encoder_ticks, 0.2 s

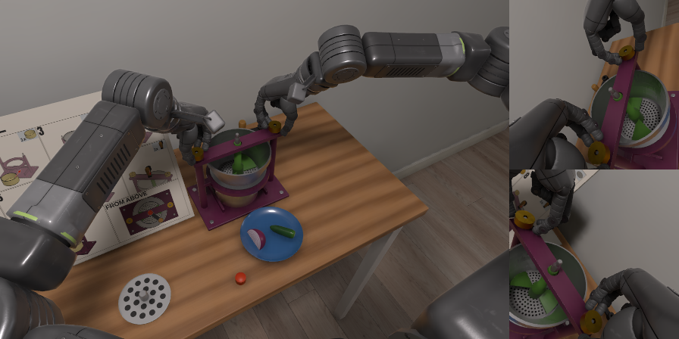R joints 94 27 -85 98 64 -71 51, 531 -16 186, 0 0 -100, 91 41 0, 29, tips 15 24 124, 23 68 125, 6 69 125, -10 40 65, -21 39 59. L joints 90 49 -79 97 89 -62 0, 535 162 187, 0 0 -100, -67 74 0, 28, tips 15 -25 124, 24 -69 125, 6 -69 125, -10 -40 66, -22 -40 58. Torso joints 270. Base. Camera 73 301 666, 57 -34 -75, -48 -87 2
3121,2352,1081,3168,2772,1243,2628,29,15,24,124,23,68,125,6,69,125,-10,40,65,-21,39,59,3075,2601,1146,3146,3057,1346,2049,28,15,-25,124,24,-69,125,6,-69,125,-10,-40,66,-22,-40,58,270,0,0,2048

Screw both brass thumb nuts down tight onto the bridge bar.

3103,2379,1106,3101,2962,1351,2223,29,15,25,124,23,68,125,6,69,125,-10,40,65,-21,40,59,3098,2593,1115,3234,2838,1286,2474,28,15,-26,124,24,-68,126,6,-68,125,-10,-40,66,-22,-40,57,269,0,0,2048
